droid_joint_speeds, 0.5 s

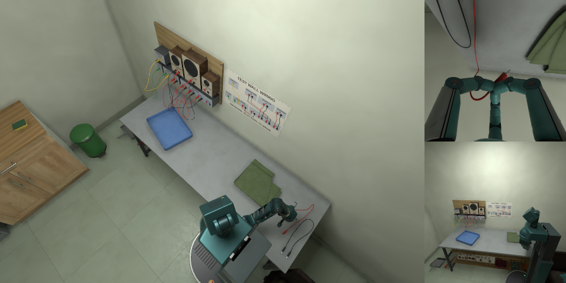R joints 115 32 116 -32 -111 -96, -167 -461 174, -10 -63 -77, 90 -39 20, 1, tips 0 -10 137, 5 3 134, -9 5 138. Torso joints 555. Base. Camera -62 150 1620, 36 -37 -86, -72 -69 0

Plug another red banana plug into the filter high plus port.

[0.00, 0.00, 0.21, 0.28, -0.02, 1.24, 1.00, 0.000, 0.000, 0.000, -0.002, 0.000, 0.000, 0.002, -0.002, -0.002, 0.000, 0.000, 0.000, 0.000]
